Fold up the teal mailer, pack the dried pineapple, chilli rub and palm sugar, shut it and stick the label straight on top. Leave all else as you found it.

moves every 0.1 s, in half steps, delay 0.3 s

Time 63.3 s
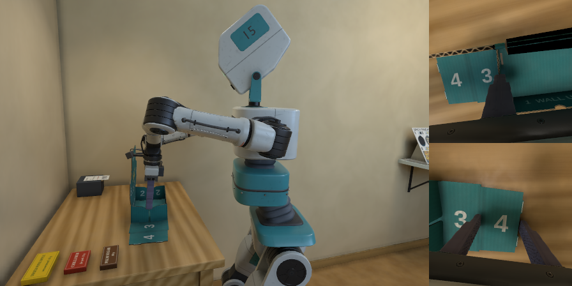C509 R421618561501600493482507598077e485537599 L440605480492600499476499597000e468511414

R502458490494500500500e504478508 L504518501
R503454486492500497500 L502518505
R502452482491500497500 L502520505
R504448476491500497500 L502520505
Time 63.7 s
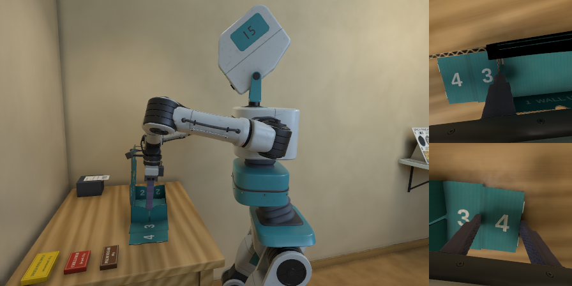C509 R421611560502600490482510598077e486534600 L440605481492600499476499597000e468511414

R505446468491500497500
R509444458492500497500
R510440448
R514442439504500501500
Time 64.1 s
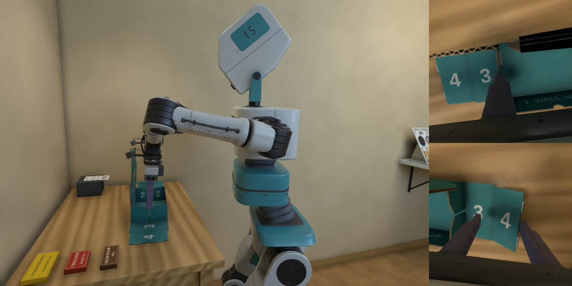C509 R422602556504599485483515597077e486530600 L440605482492600498476500597000e467512416

R514450433509500503500
R515462431514500503500
R515472435516500504500
R509486458
